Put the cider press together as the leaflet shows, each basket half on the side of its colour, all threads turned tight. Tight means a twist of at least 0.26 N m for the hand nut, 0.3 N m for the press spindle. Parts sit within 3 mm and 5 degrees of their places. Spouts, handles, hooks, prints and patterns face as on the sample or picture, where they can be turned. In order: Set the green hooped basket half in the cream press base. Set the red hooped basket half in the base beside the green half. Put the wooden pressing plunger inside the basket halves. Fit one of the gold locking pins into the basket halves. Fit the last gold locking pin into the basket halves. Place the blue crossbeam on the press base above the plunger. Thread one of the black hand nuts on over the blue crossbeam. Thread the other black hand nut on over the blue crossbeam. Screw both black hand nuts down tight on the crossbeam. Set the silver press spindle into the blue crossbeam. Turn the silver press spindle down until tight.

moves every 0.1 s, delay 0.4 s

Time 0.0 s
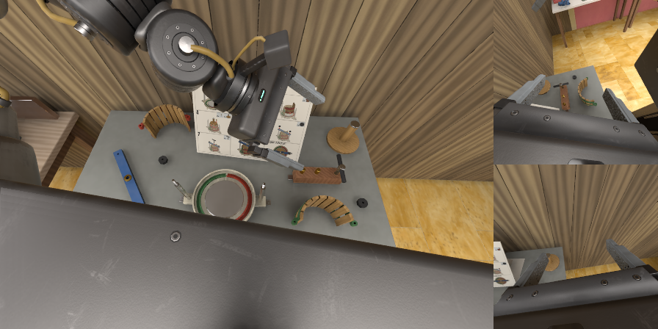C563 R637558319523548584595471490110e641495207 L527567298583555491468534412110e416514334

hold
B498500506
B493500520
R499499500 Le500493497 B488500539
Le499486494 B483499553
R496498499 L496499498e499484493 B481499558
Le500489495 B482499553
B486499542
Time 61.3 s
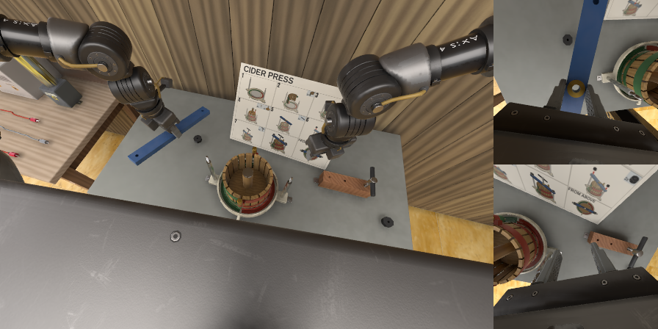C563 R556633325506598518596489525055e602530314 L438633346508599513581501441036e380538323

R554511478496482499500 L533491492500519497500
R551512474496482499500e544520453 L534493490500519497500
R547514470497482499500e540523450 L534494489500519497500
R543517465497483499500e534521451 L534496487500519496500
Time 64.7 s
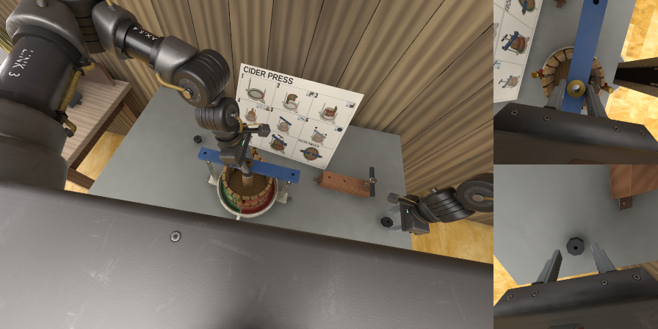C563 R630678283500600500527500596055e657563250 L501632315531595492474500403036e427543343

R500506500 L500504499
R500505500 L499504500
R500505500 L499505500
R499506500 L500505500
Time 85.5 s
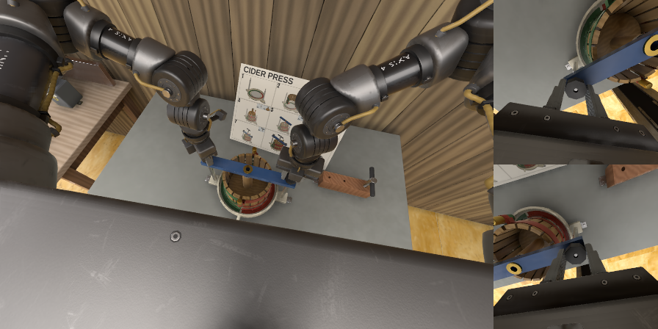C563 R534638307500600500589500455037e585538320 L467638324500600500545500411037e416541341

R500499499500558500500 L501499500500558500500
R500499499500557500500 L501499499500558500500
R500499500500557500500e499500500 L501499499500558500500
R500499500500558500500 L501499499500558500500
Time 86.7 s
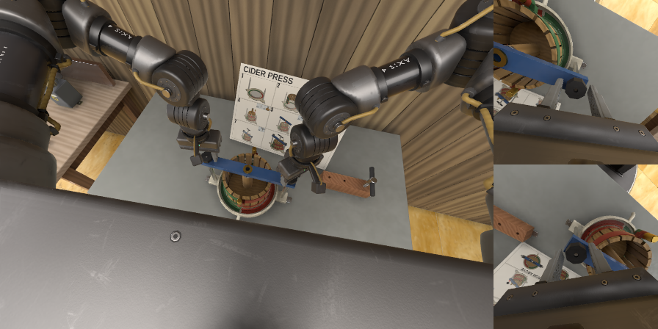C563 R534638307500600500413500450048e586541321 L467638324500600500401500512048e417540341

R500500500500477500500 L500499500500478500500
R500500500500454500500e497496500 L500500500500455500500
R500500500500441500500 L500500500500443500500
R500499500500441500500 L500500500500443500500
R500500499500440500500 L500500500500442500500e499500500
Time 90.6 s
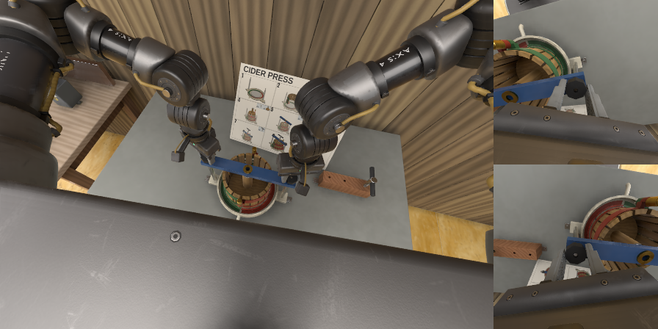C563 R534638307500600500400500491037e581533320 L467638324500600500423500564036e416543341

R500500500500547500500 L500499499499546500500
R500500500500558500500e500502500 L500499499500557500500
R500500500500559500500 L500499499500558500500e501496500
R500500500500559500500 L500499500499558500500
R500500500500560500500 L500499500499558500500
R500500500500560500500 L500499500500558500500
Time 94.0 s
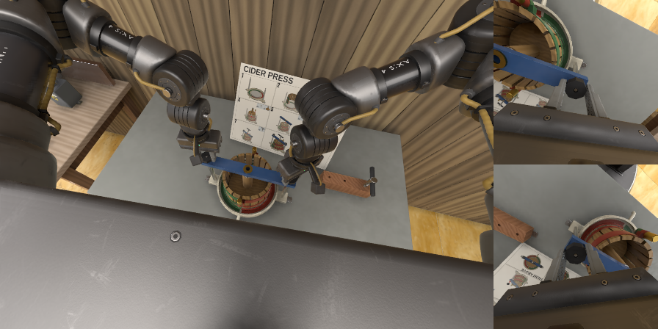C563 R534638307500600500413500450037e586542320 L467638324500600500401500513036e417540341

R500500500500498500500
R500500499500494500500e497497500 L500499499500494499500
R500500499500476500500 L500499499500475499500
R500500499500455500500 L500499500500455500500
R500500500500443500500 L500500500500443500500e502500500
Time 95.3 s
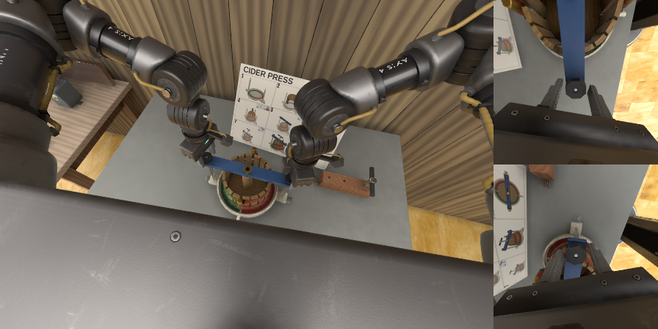C563 R534639307500600500521500402048e585540321 L467638324500600500458500409048e416541341

R500499500500441500500 L500499500500441500500
R500500500500441500500e498495500 L500500500500441500500
R500500500500442500500 L500500500500441500500
R500500500500441500500 L500500500500441500500e500499500
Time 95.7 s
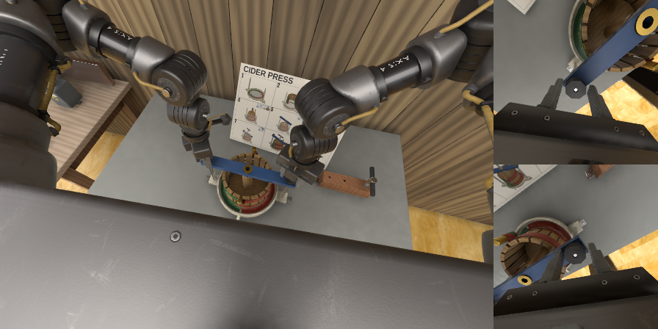C563 R534639307500600500587500450048e585539321 L467638324500600500539500408048e416541341

R500500500500440500500 L500500500500440500500
R500500500500440500500 L500499500500440500500
R500500499500441500500e498496500 L500500499500441500500
R500500499500441500500 L500500500500441500500
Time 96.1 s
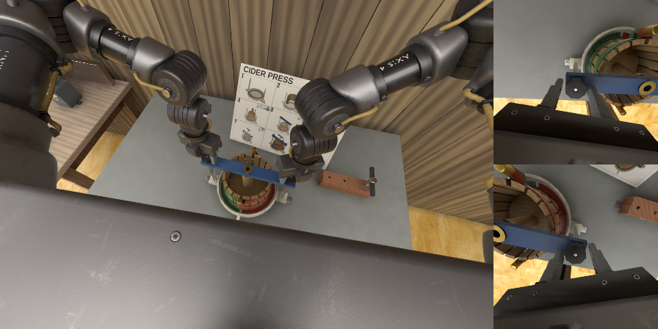C563 R534639307500600500595500530048e584538321 L467638324500600500594500467048e416542341

R500499500500440500500 L500500500500440500500e502499500
R500499500500441500500 L500500500500441500500
R500500500500441500500e497495500 L500500500500441501500
R500500500500442500500 L500500500500441500500
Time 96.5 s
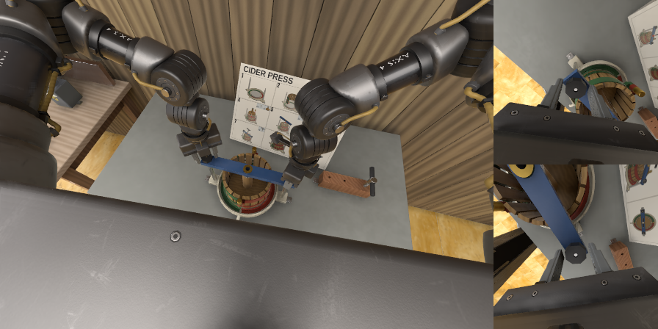C563 R534639306500600500541500591048e583537321 L467638324500600500588500548048e415542341

R500500500500441500500 L500499500500441500500
R500500500500441499500 L500500499500441500500e501501500
R500500500500441499500 L500500499500441500500
R500500500499441500500e498495500 L500500499500441500500
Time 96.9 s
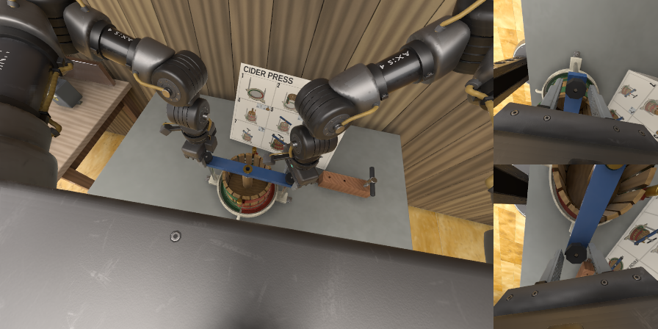C563 R534639306500600500460500592048e583535321 L467638324500600500523500597048e416542341

R500500500499444500460 L500499500500444500460
R500499500500464500460 L500500500500464500460
R500499499500485500460 L500501500500485500460
R500498500500497500463 L500500500500497500461
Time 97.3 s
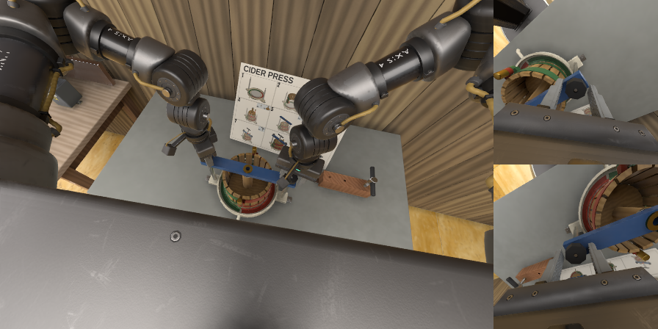C563 R534638307500600500405500532048e582534320 L467638324500600500443500582048e416543341

hold
hold
hold
hold
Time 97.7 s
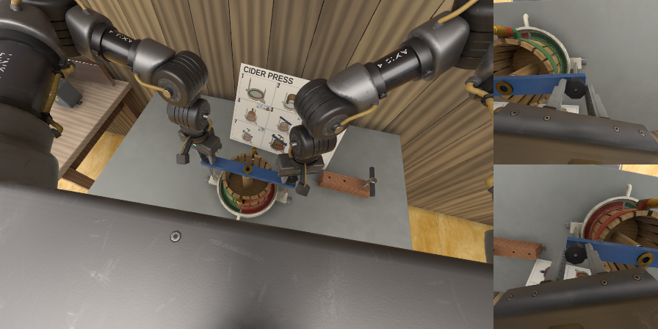C563 R534639307500600500401500489036e581533320 L467638324499600500414500551036e416544341

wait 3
R500497500
R500496500
hold
hold
R500496500500521500500 L500500500500522500500e500499500
R500496500500543500500 L500500500500543500500
R500496500500555500500 L500501500500554500500e501498500
R501496500500556500500 L500501499500555500500
R501496500500555500500e501498499 L500501499499556500500
R501496500500556500500e500497499 L500501499499556500500
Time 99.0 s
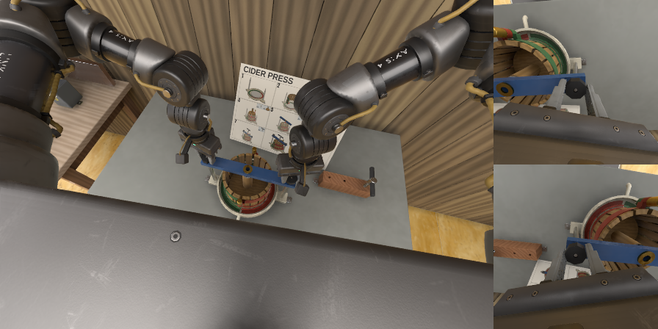C563 R534639307500600500400500499036e581533320 L467638324500600500419500559036e416543341

R501496500500555500500 L500501499500556500500
R501496500500555500500 L500501499500555500500
R501496500500556500500 L500501499500556500500e501497500
R501496499500556500500 L500501499500556500500
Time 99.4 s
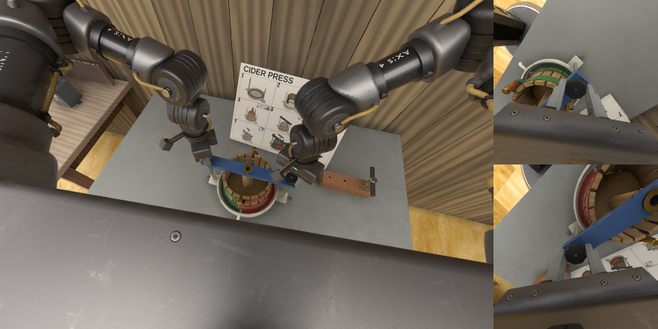C563 R534638307500600499421500562036e582534320 L467638324500600500473500596036e416542341

R501496499500556500500 L500501499500556501500
R501496499500556500500e501498499 L500501499500556501500
R501496499500556500500e500497499 L500501499500556501500
R501496499500555500500e500499499 L500501499500555501500
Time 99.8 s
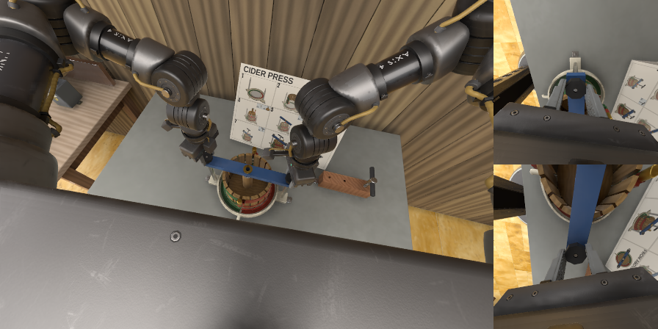C563 R534639306500600499497501600036e583536320 L467638324500600500557500582036e416542341

R501496499500555500500e500499499 L500501499500555501500
R501496499500556500500 L500501499500556501500
R501496499500556500500 L500501499500556501500
R501496499500556500500 L500501499500556500500e502498500
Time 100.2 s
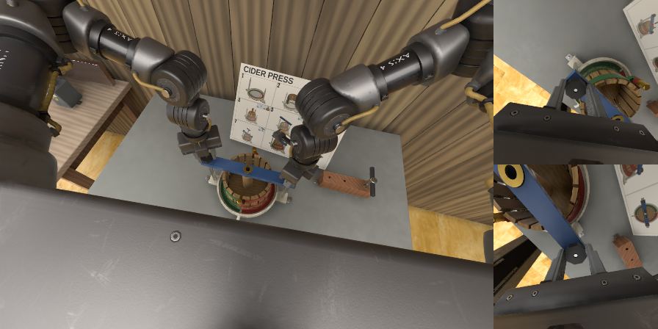C563 R534639306499600500561501579036e584537320 L467638324500600500596500526036e416542341

R500497499500556500500 L500501499500556500500
R500497499500555500500 L500501499501556500500
R500497499500555500500e500498500 L500501499501555500500
R500497499500556500500 L500501499501556500500
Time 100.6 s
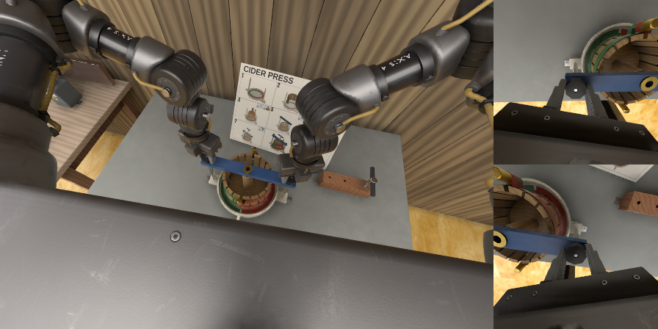C563 R534639306499600500600501503036e585538320 L468638324500600500582500443036e416542341

R500497499500556500500 L500501499501556500500
R500497499500556500500 L500501499501555500500e503499500
R500497499500556500500 L500501499501556500500
R500497499500556500500e501498500 L500501499500556500500
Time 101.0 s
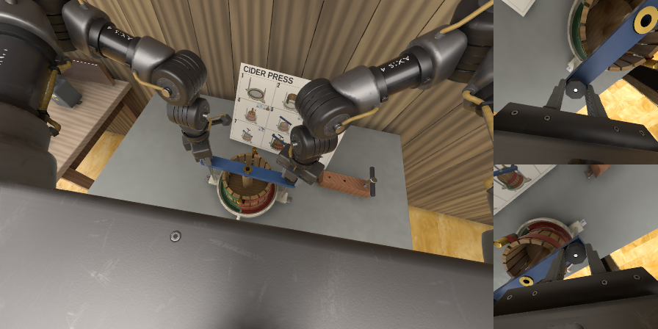C563 R534639306500600500573500432036e585539320 L467638324500600499517499402036e416541341

R500497499500555500500 L500501500500556500500
R500497499500556500500 L500501500500556500500
R500497500500555500500 L500501500500555500500e501499500
R500497500500552500500 L500501500500551499500
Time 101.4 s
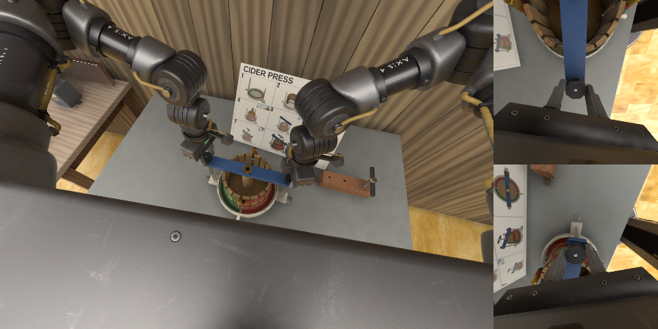C563 R534639306500600500503500400036e585540320 L467638324500600499443499418036e417540341

R500497500500534500500 L500501500500534499500
hold
hold
hold
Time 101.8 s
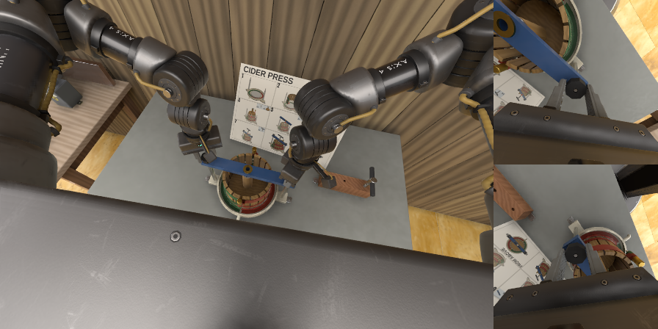C563 R534639307500600500432500427036e585541321 L467638324500600500402499482036e417540341

R500497500500500500511 L500501500500499500511
R500497500500499500500
L500501500500498499500
R500498499500495500500 L500500499500494499500
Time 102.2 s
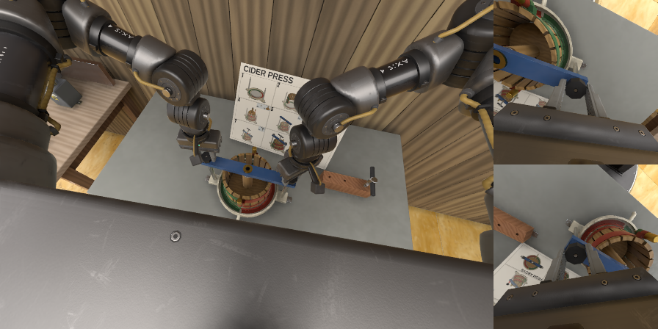C563 R534639307500600500413500450036e586542321 L467638324500600500401500513036e417540341

R500500499500476500500e497496500 L500499499500476500500
R500500500500456500500 L500500500500456500500
R501500500500445500500 L500500500500444500500e501499500
R501500499500443500500 L500500500500442500500
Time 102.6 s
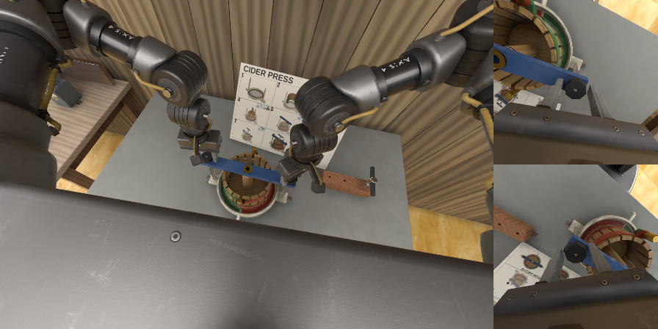C563 R534638307500600500414500450047e586541320 L467638324500600500401500512047e417540341

R500500499500443500500 L500499500500442500500
R500500500500442500500e499495500 L500500500500442500500
R499500500500442500500 L500500500500442500500
R500499500500442500500 L500499500500442500500e500498500
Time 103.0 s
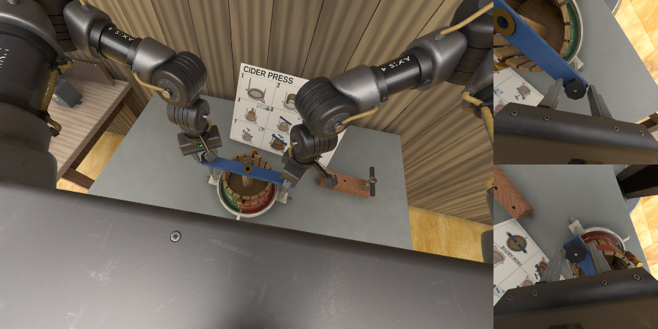C563 R534638307500600500449500414047e586540321 L467639324500600500408500461047e417541341

R500500500500442500500 L500499500500441500500
R500500500500443500500 L501499500500442500500
R500500500500443500500e497496500 L500500499500441500500
R500500500500442500500 L500500500500441500500
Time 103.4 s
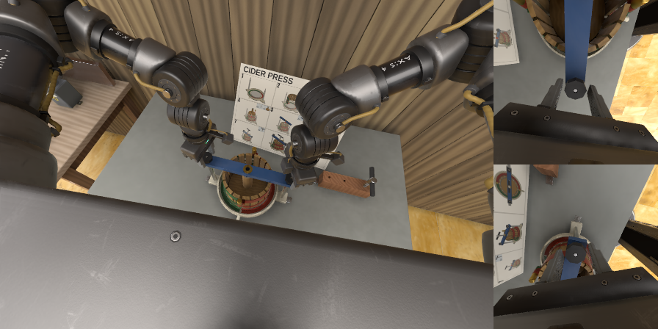C563 R534638307500600500528500404047e585539321 L467639324500600500466500406047e416542341

R500499500500443500500 L500500500500442500500e502498500
R500500499500443500500 L500500500500442500500
R501500500500442500500 L500500500500442500500
R501500500500442500500e498495500 L500500500500442500500
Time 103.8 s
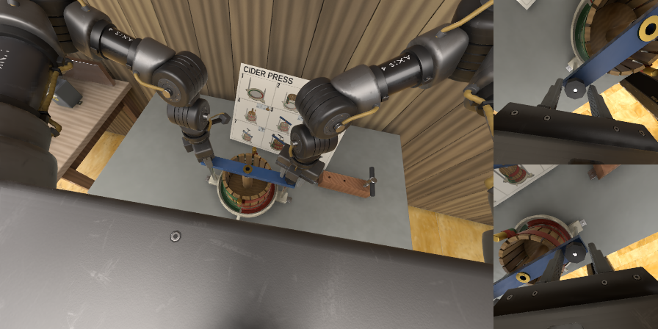C563 R534638307500600500589500454047e585538321 L467639324500600500546500411047e416542341

R500500500500442500500 L500500500500441500500
R499499499500442500500 L500500500500441501500
R500499500500443500500 L500500499500442501500e502499501
R500500500500443500500 L500499499500442500500
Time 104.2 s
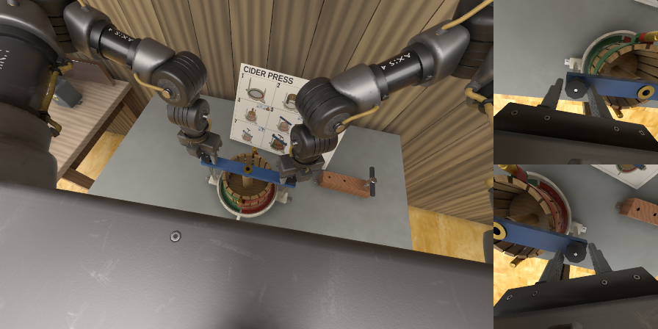C563 R534638307500600500594500533047e584537321 L467639324500600500596500473047e416542341

R501500500500442500500e499496500 L500499500500441500500
R500500500500443500500 L500500500500442500500
R499500500500443500500 L500500500500442500500
R499500499500442500500e498496500 L500500500500442500500e501500500
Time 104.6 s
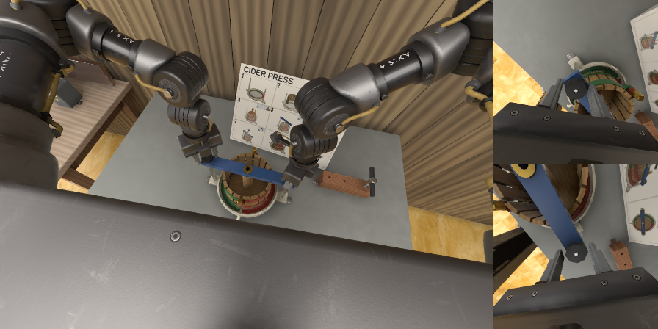C563 R534638306500600500541500591047e584536320 L467639324500600500585500552047e416543341

R500500500500443500500 L500500500500442500500
R501500500500443500500 L500500499500442500500
R500500500499442500500 L500500499500441500500e499501500
R500499500500446500460 L500500500500445500460
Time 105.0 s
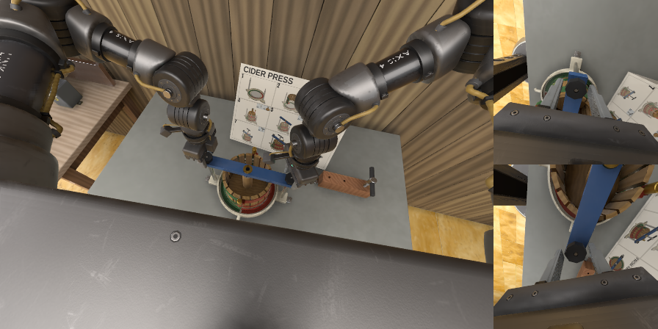C563 R534638307500600500462500592047e583535321 L467639324500600500519500598047e416544341

R500498500500465500460 L500500500500465500460
R500498500500485500460e496494499 L500500500500485500460
R501498499500497499490 L500499500500497500462
R501498499500500500490
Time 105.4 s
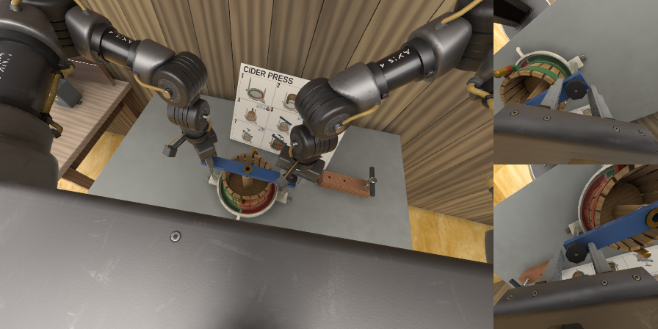C563 R534638307500600500407500536047e582534320 L467639324500600500441500581047e415544341

R501498499500500500490
L500499500500500500500
hold
hold
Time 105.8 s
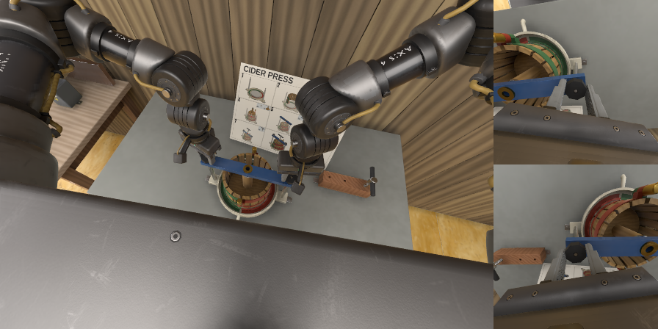C563 R534638307500600500400500505037e581532320 L467638324500600500418500558036e415544341

hold
R501498499500523499500 L500499500500523500500
R501498499500546500500 L500499500500546500500e501496500
R501498499500557500500 L500499500500558500500
R501498499500556500500 L500499500500556500500
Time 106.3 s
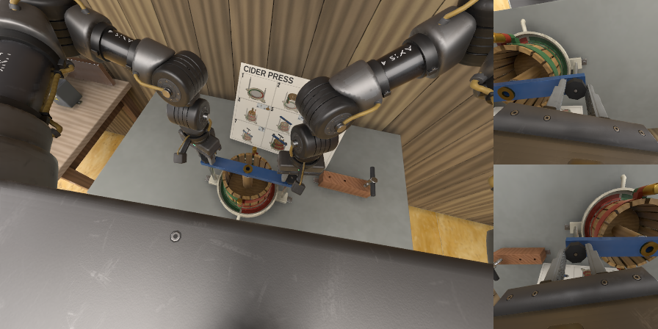C563 R534638306500600500400500504037e582532320 L467638324500600500418500558036e415544341

R500500499500496500500 L500500499500495500500
hold
R501500500500482500490
R501500500500498500490
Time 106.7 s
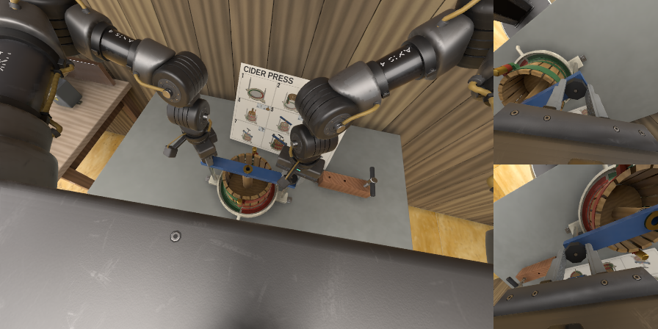C563 R534638306500600500413500550037e582533320 L467639324500600500457500590036e416543341

R501500500500498500490
L500500499500502500500
L500500499500519500500e502496500
L500500499500541500500
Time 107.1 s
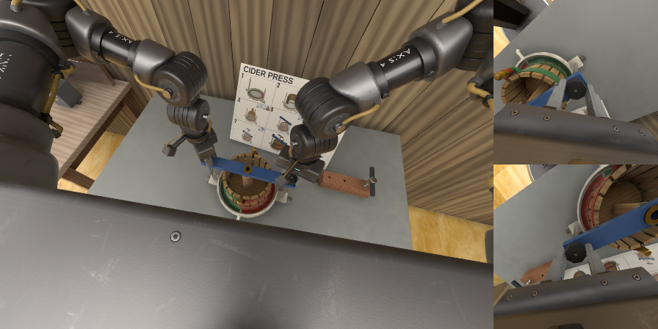C563 R534638307500600500412500548036e582534320 L467639324500600500453500588036e415544341

L500500499500554500500
L500500499500558500500
L500500499500558500500e501498500
L500500499500559500500
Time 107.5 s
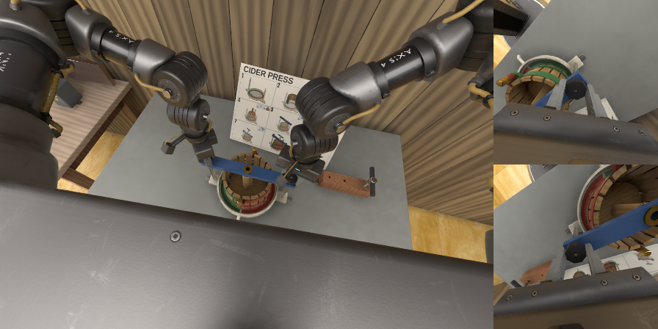C563 R534638307500600500412500547036e583534320 L467639324500600500468500595036e416544341

L500500499500559500500
L500500499500560500500
L500500499500560500500e502496500
L500500499500559500500
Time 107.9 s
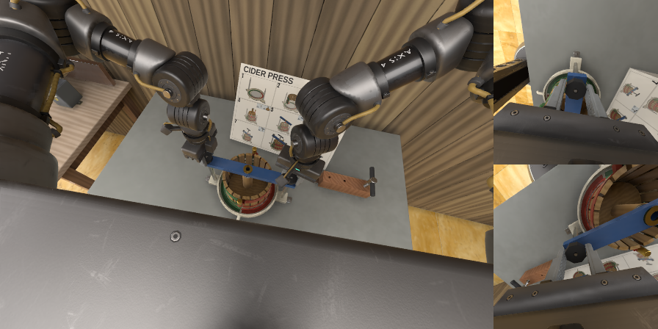C563 R534638306500600500412500547036e583534320 L467639324500600500536500593036e416543341

L500500498500559500500
L500500498500559500500
L500500498500559500500
L500500498500560500500e502498500
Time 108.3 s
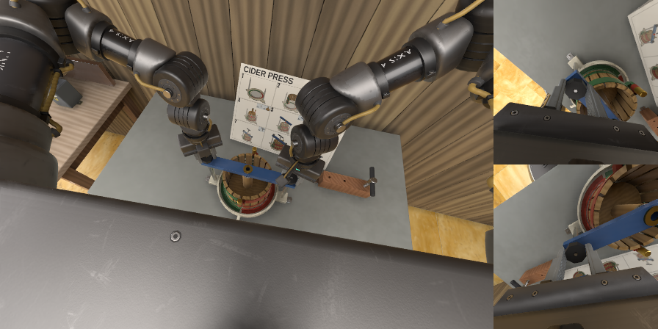C563 R534638306500600500412500547036e583534320 L467639324500600500593500537036e416542341

L499500499500559500500
L499500499500559500500
R500500500500500500500 L501500500500484500500
hold
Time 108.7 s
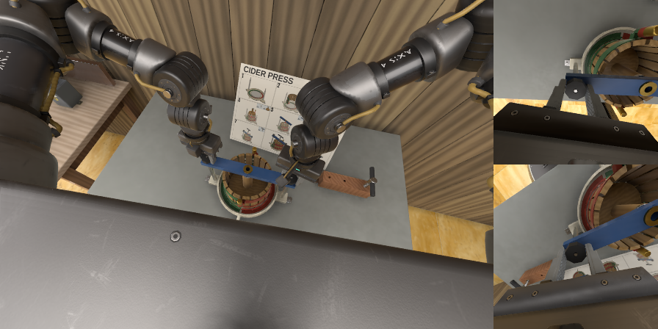C563 R534638306499600500412500547036e583534320 L467639324500600500590500457036e416542341

hold
hold
hold
L500500500500500500500
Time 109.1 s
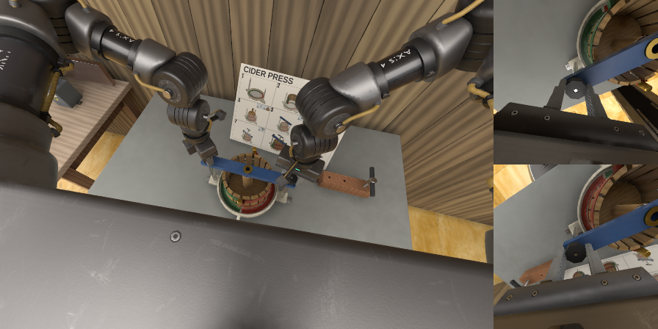C563 R534638307500600500411500547036e583534320 L467639324500600500566500425036e416542341

hold
hold
hold
R500500500500499500514 L501500500500500500514
